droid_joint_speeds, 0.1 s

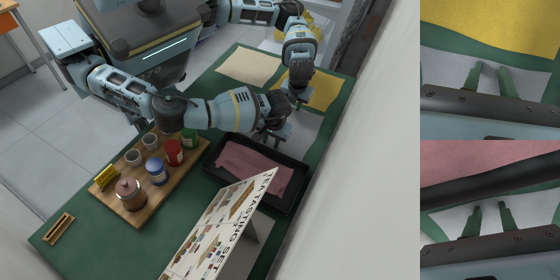R joints 110 -15 -90 46 86 -80 -44, 541 149 15, -3 13 -99, -96 -26 -1, 32. L joints 105 58 -86 106 74 -97 -26, 478 359 15, -6 24 -97, 96 26 0, 32. Torso joints 370. Base. Camera 833 -352 729, -49 38 -78, 65 76 -4

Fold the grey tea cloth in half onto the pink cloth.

[0.00, 0.02, 0.04, -0.01, 0.05, -0.03, -0.06, 0.71, 0.00, 0.00, 0.00, 0.00, 0.00, 0.00, 0.00, 0.71, 0.000, 0.000, 0.000, 0.00]
